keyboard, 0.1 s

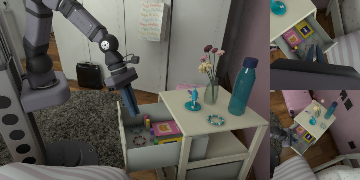R -11 407 567, 31 92 -23, -59 0 -81, 11. Camera 983, -1 48 88, 100 2 0

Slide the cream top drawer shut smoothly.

> a20 r1 w3 j1 x4
